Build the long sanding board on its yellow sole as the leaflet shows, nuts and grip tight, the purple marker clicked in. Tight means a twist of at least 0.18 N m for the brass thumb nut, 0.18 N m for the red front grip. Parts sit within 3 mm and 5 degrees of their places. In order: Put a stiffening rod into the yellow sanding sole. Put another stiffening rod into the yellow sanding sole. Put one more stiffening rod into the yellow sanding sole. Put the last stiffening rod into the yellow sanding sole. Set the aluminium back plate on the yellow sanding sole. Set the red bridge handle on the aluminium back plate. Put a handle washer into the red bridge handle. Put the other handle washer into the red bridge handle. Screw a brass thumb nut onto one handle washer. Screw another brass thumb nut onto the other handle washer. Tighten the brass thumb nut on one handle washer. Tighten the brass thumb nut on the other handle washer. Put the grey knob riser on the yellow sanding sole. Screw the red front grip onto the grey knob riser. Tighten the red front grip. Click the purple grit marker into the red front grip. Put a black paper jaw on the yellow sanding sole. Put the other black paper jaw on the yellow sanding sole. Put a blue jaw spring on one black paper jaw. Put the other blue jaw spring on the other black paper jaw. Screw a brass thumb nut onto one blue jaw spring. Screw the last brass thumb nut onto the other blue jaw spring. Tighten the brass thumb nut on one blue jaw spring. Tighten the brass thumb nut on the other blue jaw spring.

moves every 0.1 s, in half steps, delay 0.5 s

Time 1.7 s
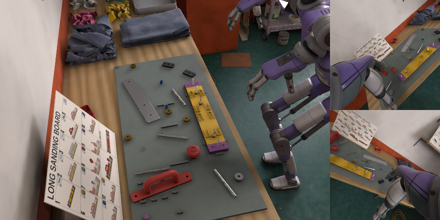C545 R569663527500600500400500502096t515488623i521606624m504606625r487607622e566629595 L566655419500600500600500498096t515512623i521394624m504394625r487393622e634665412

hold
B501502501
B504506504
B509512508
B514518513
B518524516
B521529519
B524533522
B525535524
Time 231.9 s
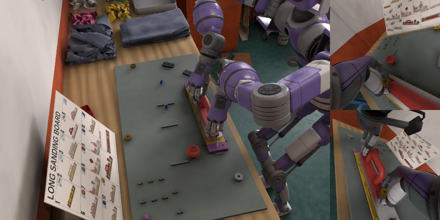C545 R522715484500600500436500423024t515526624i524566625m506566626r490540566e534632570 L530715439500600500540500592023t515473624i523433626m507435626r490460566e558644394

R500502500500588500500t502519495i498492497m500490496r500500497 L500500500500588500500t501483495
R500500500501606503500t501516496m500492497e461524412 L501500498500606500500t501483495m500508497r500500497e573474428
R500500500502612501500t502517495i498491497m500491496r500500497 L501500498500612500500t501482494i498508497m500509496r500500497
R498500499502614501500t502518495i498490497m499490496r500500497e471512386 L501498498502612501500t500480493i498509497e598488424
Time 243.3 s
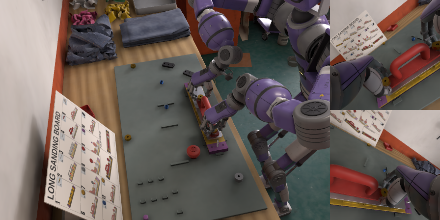C545 R521715484500600500400500503031t514523624i523568625m506569625r490542558e526634548 L531715439501600501597499525030t515476624i524430625m506430626r490458558e577643376

R501500498498496499500 L501500498498496499500e496492505
hold
hold
hold
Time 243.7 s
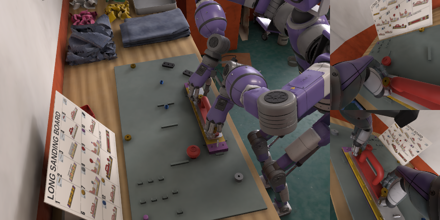C545 R522715484500600501429501430032t515523624i523570625m506570626r490540565e532631567 L530715439500600501549499587033t515477624i523429625m506429626r490460565e560646391

hold
L499502497
hold
hold
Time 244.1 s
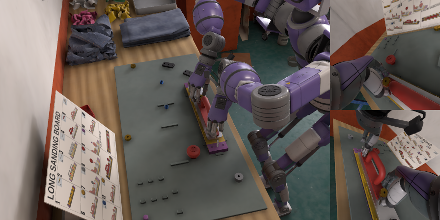C545 R522715484500600500437500422033t515523624i523571625m506570626r490540566e534630569 L530715439500600500539500592033t515477624i523429625m506429626r490460566e558645394

hold
R502500501t500505500i500496500m500495500e500512504 Lt500496500i500505500m500506500
R503500503e502518510
Rm500495500e502518510 L501500503i500505500m500506500
R502502501500502500500t500504500i500496500m501494500 L501500503500502500500t500497501i500505500m500506500
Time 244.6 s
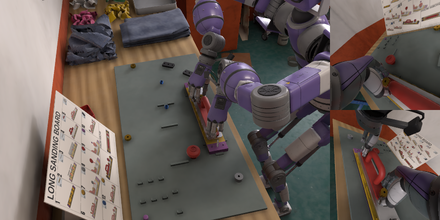C545 R521715484500600500437500423033t515523624i523571625m506570626r490540566e534630569 L530715439500600500540500592033t515477624i523429625m506429626r490460566e558645394

Rt500504500 Lt500497500i500505500m500506500
R500502500500504500500t500501500i500496500m500494499 L500502500500504500500t500496500i500505500m500501499
R500500500500510500500t500499500i500496500m500500499 L500500500500510500500t499495500i500500499
R500500500500522500500i500496500 L502500501500522500500t500495499i500503499m500504498
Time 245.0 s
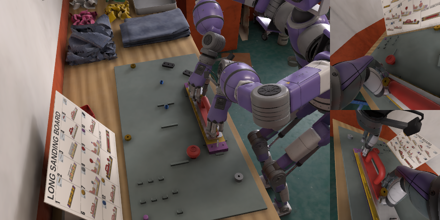C545 R522715484500600500437500423025t515527624i523567625m506566626r490540566e534632570 L530715439500600500540500592025t515474624i523433625m506434626r490460566e558645394

R500502500501554498500t500505499i500499500m500496499 L500500500500554500500t501488496i499507497m500509497r500499498
R500502500503588499500t501513497i499496499m499492498r500500498e468528439 L501500498500588500500t501483494i498511497m500512496r500500497e549480445
R500500500502608501500t501518495i499494498m499490497r500500497 L501500498502608501500t501482494
R500500500501612503500t502519494i498492497m499490496e464524396 L500500500502612501500t501480493i498510497m499511496r500500497e586480423
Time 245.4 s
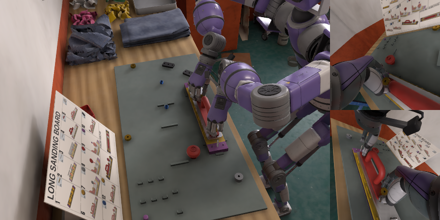C545 R522715484500600499434500425020t515528625i524564625m506563626r490540566e534633571 L530715439500600500542500591020t516472625i524436626m506436626r490460566e558644394

R500500500500610500500t502520493i498491496m500489495r500500497e473510391 L502500501500610500500r500500497
R498500499502608501500t502521493m500489495r500500497 L502500501500608500500i499510497
R499500502502606501500i499491497e488512411 L503500499501606498500r500500497e580484455
R500500500502600501500r500501497e497482415 L503500499503600499500
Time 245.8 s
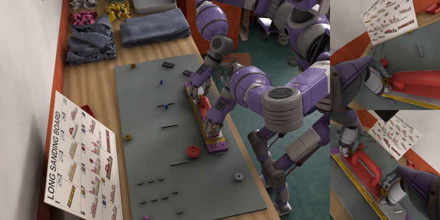C545 R522715484501600500408501462018t515529624i524563625m506562626r490540565e530637565 L530715439500600500578500562017t516470624i524437625m507438625r490460564e564642387

R500500500502568501500e501470439 L500500500504566502500
L500500500504528502500t500481494i498511497r500499498
Rr500501497
Rt502519494i498492498
